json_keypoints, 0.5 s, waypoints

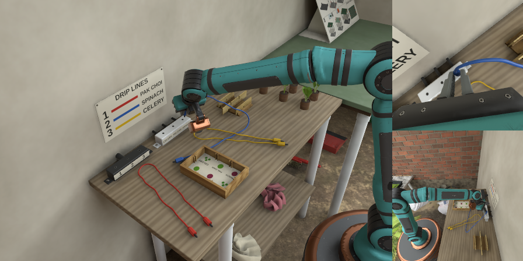R 773 334 87, 54 -13 -83, -23 -97 0, 14. Camera -143 924 863, 64 -45 -63, -60 -80 -4
{"arm": {"points": [707.5, 350.1, 186.3, 776.6, 351.0, 86.7, 768.6, 317.6, 86.8]}}

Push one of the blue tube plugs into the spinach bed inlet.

{"arm": {"points": [714.3, 352.0, 180.6, 783.2, 346.8, 82.0, 778.7, 327.0, 82.0]}}
